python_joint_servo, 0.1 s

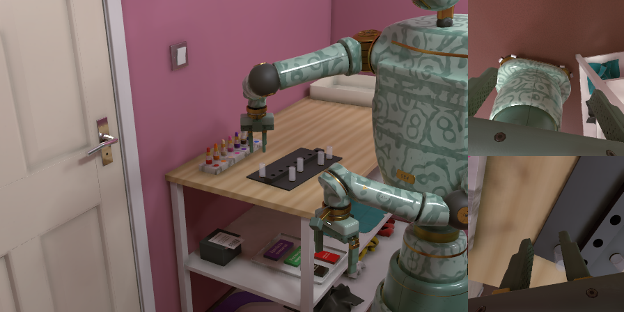R joints 87 15 115 106 -52 -82 22, 207 -588 87, -1 -2 -100, -83 56 0, 32. L joints 26 -5 -44 88 62 -135 97, 385 -5 17, 0 0 -100, 0 -100 0, 110. Torso joints 373. Base. Camera 1239 897 801, -49 -78 -38, -84 55 -4
right.servo_j([1.521, 0.264, 2.011, 1.853, -0.903, -1.430, 0.379])
right.gripper.move(0.032)
left.servo_j([0.458, -0.080, -0.765, 1.542, 1.086, -2.362, 1.689])
left.gripper.move(0.110)
torso.move(0.373)
base.move(0.000, 0.000, 0.000)

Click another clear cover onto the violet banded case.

right.servo_j([1.533, 0.159, 2.058, 1.935, -0.878, -1.399, 0.379])
